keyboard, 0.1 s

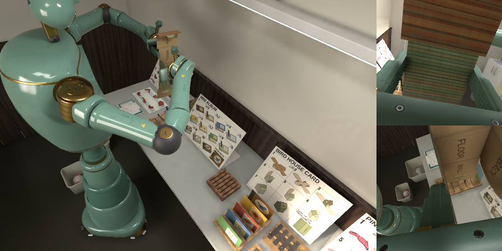R -65 583 855, -36 64 68, 88 -1 47, 0. L -62 518 944, 47 -5 -88, -88 1 -47, 81. Base. Camera 1981, 5 72 69, 100 -6 0

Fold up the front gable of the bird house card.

R> d9 r1 w9 L> x10
